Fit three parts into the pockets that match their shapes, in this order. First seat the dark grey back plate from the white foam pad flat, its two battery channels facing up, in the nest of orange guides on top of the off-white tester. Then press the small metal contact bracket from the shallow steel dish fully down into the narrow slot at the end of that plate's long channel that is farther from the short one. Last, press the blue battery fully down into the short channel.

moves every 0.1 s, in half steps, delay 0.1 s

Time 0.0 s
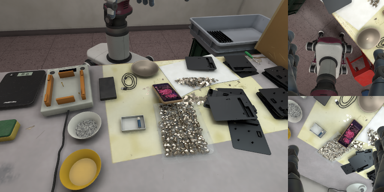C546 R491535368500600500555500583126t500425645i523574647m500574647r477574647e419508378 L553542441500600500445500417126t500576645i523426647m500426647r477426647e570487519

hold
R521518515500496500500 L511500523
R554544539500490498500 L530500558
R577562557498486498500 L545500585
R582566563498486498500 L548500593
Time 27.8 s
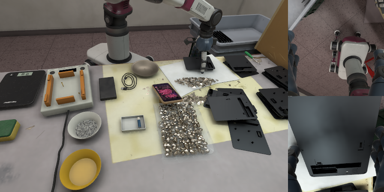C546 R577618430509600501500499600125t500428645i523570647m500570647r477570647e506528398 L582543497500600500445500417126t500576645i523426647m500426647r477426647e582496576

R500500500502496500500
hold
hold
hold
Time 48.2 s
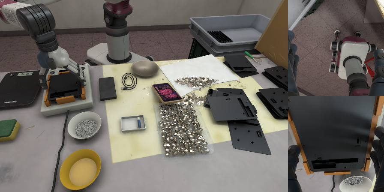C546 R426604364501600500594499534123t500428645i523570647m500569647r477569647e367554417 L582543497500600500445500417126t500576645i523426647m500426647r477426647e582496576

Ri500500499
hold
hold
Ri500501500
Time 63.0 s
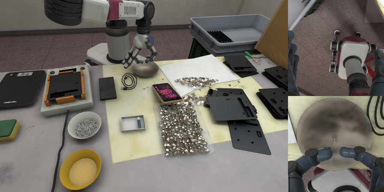C546 R503614416506599485407500464010t500485629i523599632m500513631r477601631e446536369 L582543497500600500445500417126t500576645i523426647m500426647r477426647e582496576

hold
hold
hold
hold
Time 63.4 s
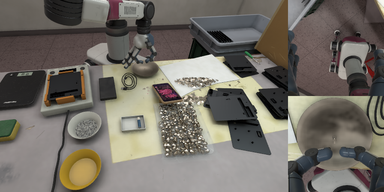C546 R503614416506599485407500464010t500485629i523599632m500513631r477601631e446536369 L582543497500600500445500417126t500576645i523426647m500426647r477426647e582496576

hold
hold
hold
hold
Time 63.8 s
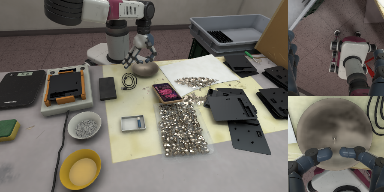C546 R503614416506599485407500464010t500485629i523599632m500513631r477601631e446536369 L582543497500600500445500417126t500576645i523426647m500426647r477426647e582496576

R504516492500504500500
R507532486500508500500
R507538486500510500500
R504532492
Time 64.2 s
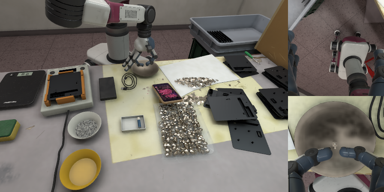C546 R504619414505599485405500469010t500485629i523599632m500513631r477601631e447538369 L582543497500600500445500417126t500576645i523426647m500426647r477426647e582496576

R502520498
R500512500
hold
hold
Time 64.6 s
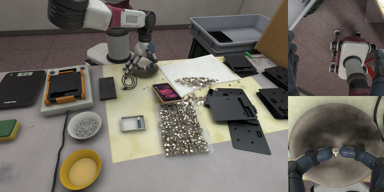C546 R505622413505599485405500469010t500485629i523599632m500513631r477601631e448539369 L582542497500600500445500417126t500576645i523426647m500426647r477426647e582496576

R500500500
Re498508502
hold
hold
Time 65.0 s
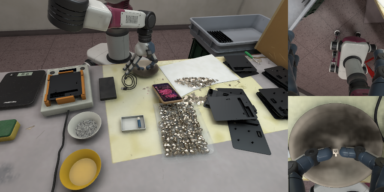C546 R505622414505599485405500469010t500485629i523599632m500513631r477601631e447540369 L582542497500600500445500417126t500576645i523426647m500426647r477426647e582496576

hold
hold
hold
hold
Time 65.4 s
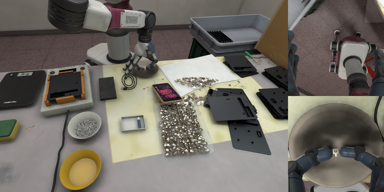C546 R505622414505599485405500469010t500485629i523599632m500513631r477601631e447540369 L582543497500600500445500417126t500576645i523426647m500426647r477426647e582496576

hold
hold
hold
hold
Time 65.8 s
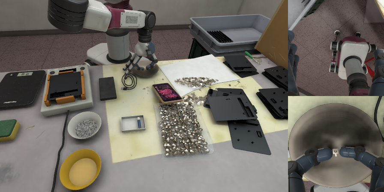C546 R505622414505599485405500469010t500485629i523599632m500513631r477601631e447540369 L582543497500600500445500417126t500576645i523426647m500426647r477426647e582496576

hold
hold
hold
hold
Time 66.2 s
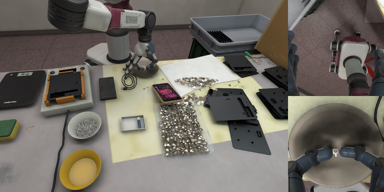C546 R505622413505599485405500469010t500485629i523599632m500513631r477601631e447540369 L582543497500600500445500417126t500576645i523426647m500426647r477426647e582496576

hold
hold
hold
hold
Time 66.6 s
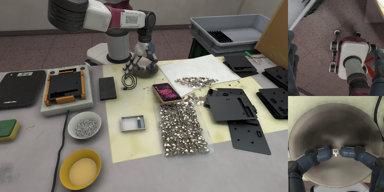C546 R505622414505599485405500469010t500485629i523599632m500513631r477601631e447540369 L582543497500600500445500417126t500576645i523426647m500426647r477426647e582496576

hold
hold
hold
hold
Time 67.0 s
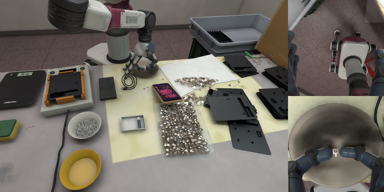C546 R505622414505599485405500469010t500485629i523599632m500513631r477601631e447540369 L582543497500600500445500417126t500576645i523426647m500426647r477426647e582496576

hold
hold
hold
hold
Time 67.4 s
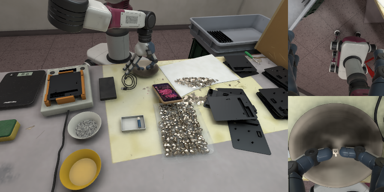C546 R505622414505599485405500469010t500485629i523599632m500513631r477601631e447540369 L582543497500600500445500417126t500576645i523426647m500426647r477426647e582496576

hold
hold
hold
hold
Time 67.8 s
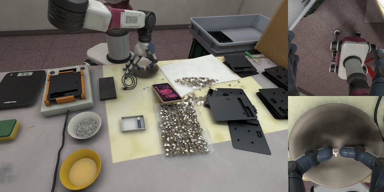C546 R505622414505599485405500469010t500485629i523599632m500513631r477601631e447540369 L582543497500600500445500417126t500576645i523426647m500426647r477426647e582496576

hold
hold
hold
hold
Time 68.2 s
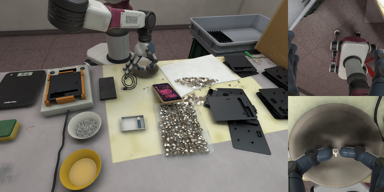C546 R505622414505599485405500469010t500485629i523599632m500513631r477601631e447540369 L582543497500600500445500417126t500576645i523426647m500426647r477426647e582496576

hold
hold
hold
hold
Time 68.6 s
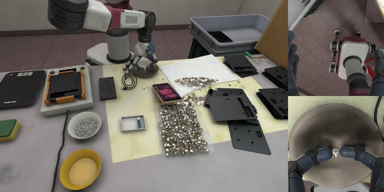C546 R505622414505599485405500469010t500485629i523599632m500513631r477601631e447540369 L582543497500600500445500417126t500576645i523426647m500426647r477426647e582496576

hold
hold
hold
hold
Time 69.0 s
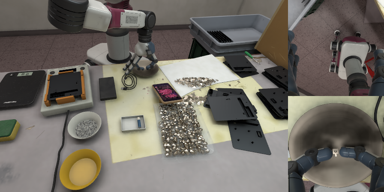C546 R505622414505599485405500469010t500485629i523599632m500513631r477601631e447540369 L582543497500600500445500417126t500576645i523426647m500426647r477426647e582496576

hold
hold
hold
R500502500
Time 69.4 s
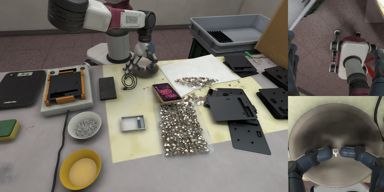C546 R505622414505599485405500469010t500485629i523599632m500513631r477601631e447540369 L582543497500600500445500417126t500576645i523426647m500426647r477426647e582496576

hold
hold
hold
hold
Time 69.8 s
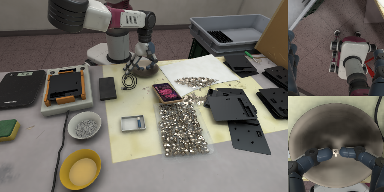C546 R505622414505599485405500469010t500486629i523599632m500513631r477601631e447540369 L582543497500600500445500417126t500576645i523426647m500426647r477426647e582496576

hold
hold
hold
hold
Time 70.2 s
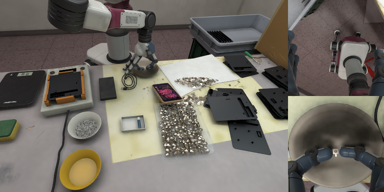C546 R505622414505599485405500469010t500486629i523599632m500513631r477601631e447540369 L582543497500600500445500417126t500576645i523426647m500426647r477426647e582496576

hold
Rt500499500
hold
hold
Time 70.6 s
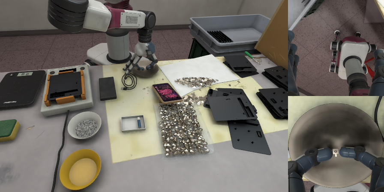C546 R505622414505599485405500469010t500485629i523599632m500513631r477601631e447540369 L582543497500600500445500417126t500576645i523426647m500426647r477426647e582496576

hold
hold
Rt500500501
hold
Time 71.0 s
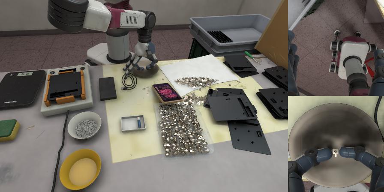C546 R504622414505599485405500469010t500485629i523599632m500513630r477601631e447540369 L582543497500600500445500417126t500576645i523426647m500426647r477426647e582496576

hold
hold
hold
hold
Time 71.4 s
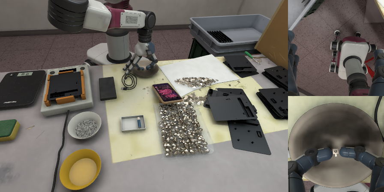C546 R505622414505599485405500469010t500485629i523599632m500513631r477601631e447540369 L582543497500600500445500417126t500576645i523426647m500426647r477426647e582496576

hold
hold
hold
hold
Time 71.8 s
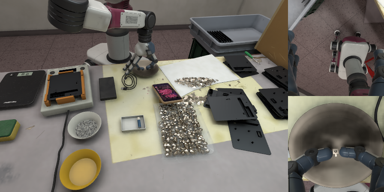C546 R505622414505599485405500469010t500485629i523599632m500513631r477601631e447540369 L582543497500600500445500417126t500576645i523426647m500426647r477426647e582496576

hold
hold
Rt500499501
hold
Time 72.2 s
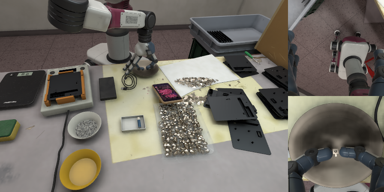C546 R505622414505599485405500469010t500485629i523599632m500513631r477601631e447540369 L582543497500600500445500417126t500576645i523426647m500426647r477426647e582496576

hold
hold
hold
hold
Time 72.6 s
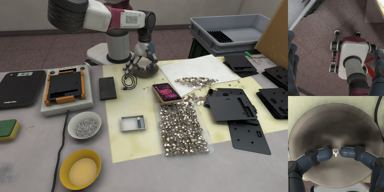C546 R505622414505599485405500469010t500485629i523599632m500513631r477601631e447540369 L582543497500600500445500417126t500576645i523426647m500426647r477426647e582496576

hold
hold
Rt500502501i500503497m500497500r500502498
Rt500505500m500495500
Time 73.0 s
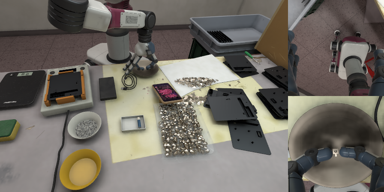C546 R505622414505599485405500469009t500486629i523599632m500513631r477600631e447540369 L582543497500600500445500417126t500576645i523426647m500426647r477426647e582496576

Rm500495500
Rt500504500m500495500
Rt500499500m500499500
Rt500500499i500502498m500497498r500501499
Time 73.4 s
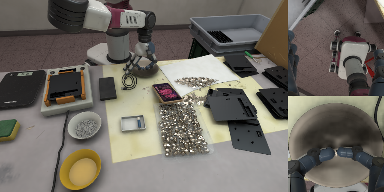C546 R504622414505599485405500469003t500488629i523599633m500509631r477600632e447540369 L582542497500600500445500417126t500576645i523426647m500426647r477426647e582496576

Ri500501499r500499500
Rt500502499i500499500m500497498r500499501
Rr500499501
hold
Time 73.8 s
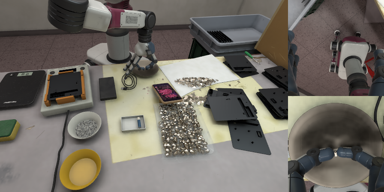C546 R504622414505599485405500469003t500488629i523595636m500509631r477599633e447540369 L582543497500600500445500417126t500576645i523426647m500426647r477426647e582496576

hold
hold
hold
hold
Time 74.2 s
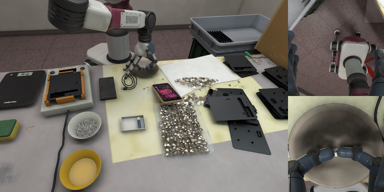C546 R504622414505599485405500469003t500488629i523593637m500509631r477599633e447540369 L582542497500600500445500417126t500576645i523426647m500426647r477426647e582496576

hold
hold
hold
hold
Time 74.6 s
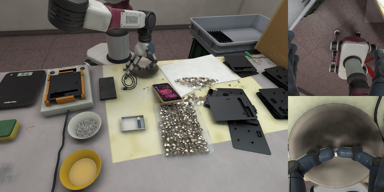C546 R504622414505599485405500469003t500488629i523593637m500509631r477599633e447540369 L582542497500600500445500417126t500576645i523426647m500426647r477426647e582496576

hold
hold
hold
hold
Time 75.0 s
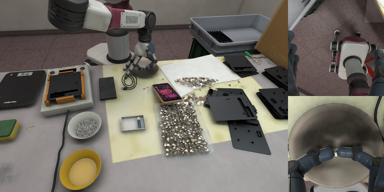C546 R504622414505599485405500469003t500488629i523593637m500509631r477599633e447540369 L582543497500600500445500417126t500576645i523426647m500426647r477426647e582496576

hold
hold
hold
hold
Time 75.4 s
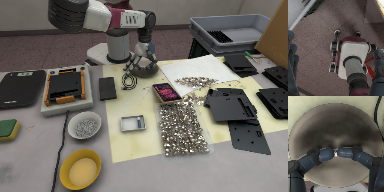C546 R504622414505599485405500469003t500488629i523593637m500509631r477599633e447540369 L582543497500600500445500417126t500576645i523426647m500426647r477426647e582496576

hold
hold
hold
hold
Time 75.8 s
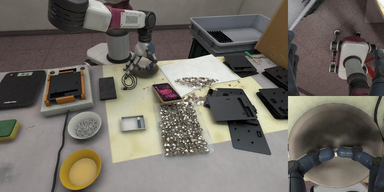C546 R504622414505599485405500469003t500488629i523593637m500509631r477599633e447540369 L582543497500600500445500417126t500576645i523426647m500426647r477426647e582496576

hold
hold
hold
hold
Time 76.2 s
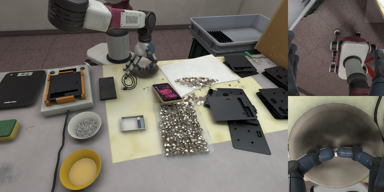C546 R504622414505599485405500469003t500488629i523593637m500509631r477599633e447540369 L582543497500600500445500417126t500576645i523426647m500426647r477426647e582496576

hold
hold
hold
hold
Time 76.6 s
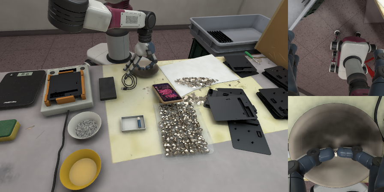C546 R504622414505599485405500469003t500488629i523593637m500509631r477599633e447540369 L582542497500600500445500417126t500576645i523426647m500426647r477426647e582496576

hold
hold
hold
hold
hold
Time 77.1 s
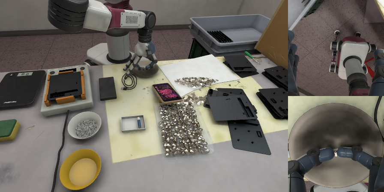C546 R504622414505599485405500469003t500488629i523593637m500509631r477599633e447540369 L582543497500600500445500417126t500576645i523426647m500426647r477426647e582496576

hold
hold
hold
hold
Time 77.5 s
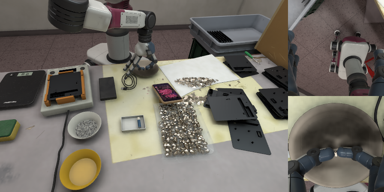C546 R504622414505599485405500469003t500488629i523593637m500509631r477599633e447540369 L582543497500600500445500417126t500576645i523426647m500426647r477426647e582496576

hold
hold
hold
hold
